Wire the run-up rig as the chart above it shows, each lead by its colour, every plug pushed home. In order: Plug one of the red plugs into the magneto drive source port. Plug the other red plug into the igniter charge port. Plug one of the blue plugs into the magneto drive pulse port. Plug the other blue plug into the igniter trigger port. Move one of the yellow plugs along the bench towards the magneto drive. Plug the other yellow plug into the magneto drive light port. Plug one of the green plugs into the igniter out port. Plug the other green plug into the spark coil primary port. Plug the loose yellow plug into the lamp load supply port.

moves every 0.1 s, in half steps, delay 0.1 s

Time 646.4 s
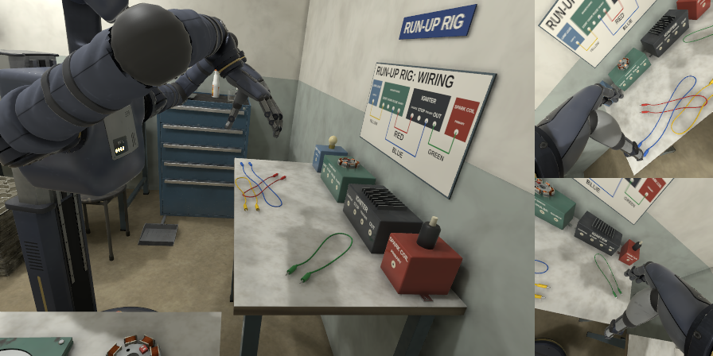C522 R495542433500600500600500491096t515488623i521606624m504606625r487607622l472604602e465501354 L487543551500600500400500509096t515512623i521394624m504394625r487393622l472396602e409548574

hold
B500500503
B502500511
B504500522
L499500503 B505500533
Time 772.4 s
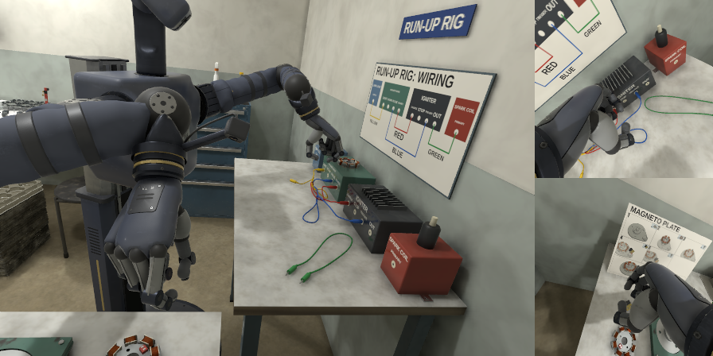C522 R482567321525597497488500401011t517528606i517566607m506543574r490540566l479539559e402539313 L546569456495599489400496504011t517471607i517434608m506456574r490459566l479460559e517518545

L493556417488526507500
L495556416489526504500
L496558418489526504500
L494558419488526507500
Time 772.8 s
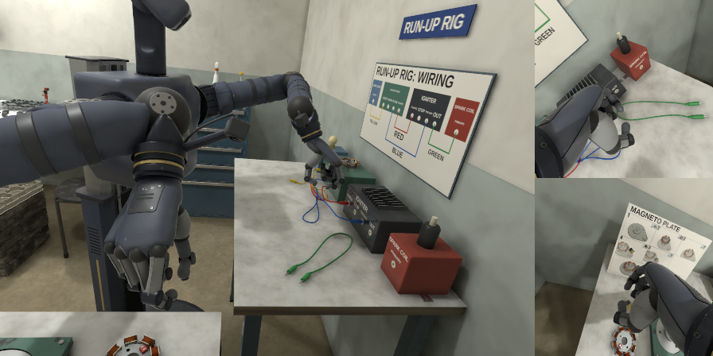C522 R482567321525597497488500401011t517528606i517566607m506543574r490540566l479539559e403540313 L545582437488598483403492525011t517471607i517434608m506456574r490459566l479460559e524523534

L494556419488526507500
L496556418490526508500
L496558418490526508500e520538441
L497558420490526506500e515534440
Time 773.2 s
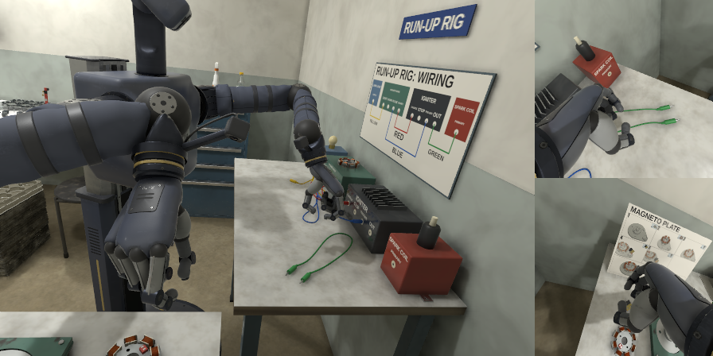C522 R482567321525597497488500401011t517528606i517566607m506543574r490540566l479539559e403540313 L543594419478595479411489544011t517471607i517434608m506456574r490459566l479460559e530532522

L497556431491522505500e512538442
L497554443493518505500
L500550466495512504500
L501542485
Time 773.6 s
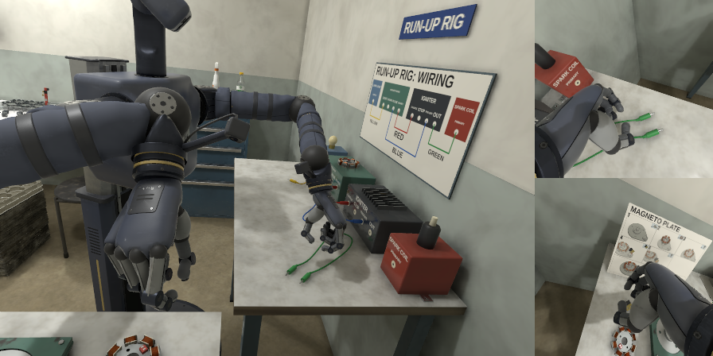C522 R482567321525597497488500401011t517528606i517566607m506543574r490540566l479539559e403540313 L541607404470593478420487559011t517471607i517434608m506456574r490459566l479460559e533540509

L502524495
L502508499
L501500502500500500500
hold
hold
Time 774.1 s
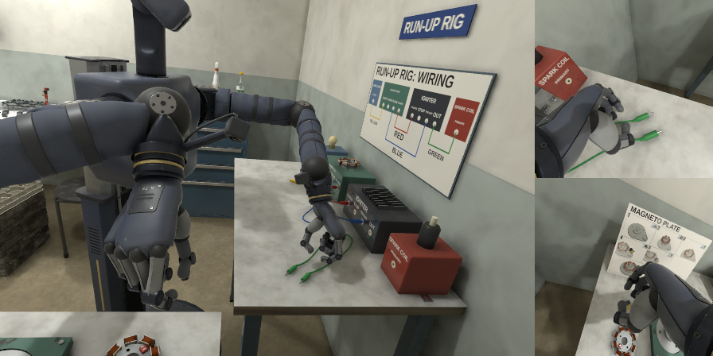C522 R482567321525597497488500401011t517528606i517566607m506543574r490540566l479539559e403540313 L542611403469593478421487559011t517471607i517434608m506456574r490459566l479460559e533544507

L496512489
L490524480
L486530475499500498500
L489528477
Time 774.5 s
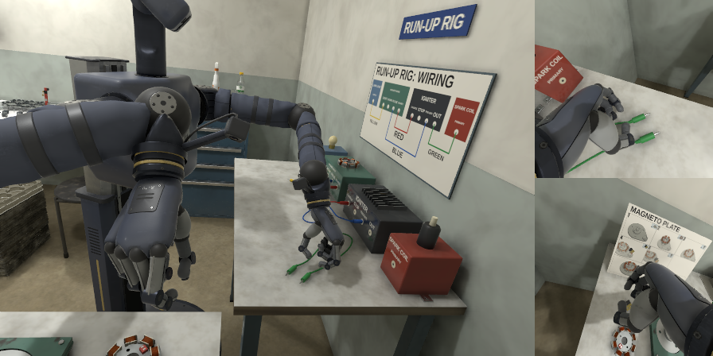C522 R482567321525597497488500401011t517528606i517566607m506543574r490540566l479539559e403540313 L540614400469593478421487559011t517471607i517434608m506456574r490459566l479460559e533546505

L492528484
L495528491
L496522495
L499516498
